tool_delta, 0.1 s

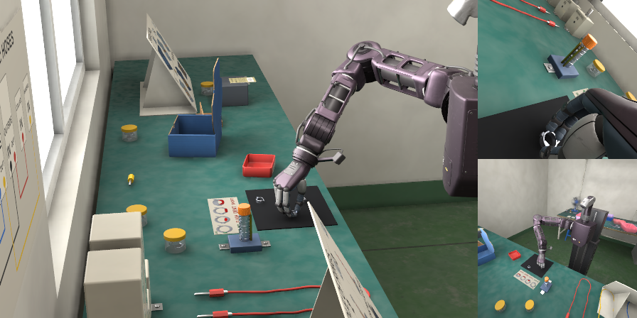R 111 798 1677, 0 100 0, -79 0 -61, 15, tips 13 23 105, 20 51 105, 5 50 105, -8 33 53, -17 33 48. Base. Camera 819, -1 37 93, 100 2 0

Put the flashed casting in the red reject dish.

R475487470500499497485t501509498i499495499m500495498r500500499l500500498 B500500500
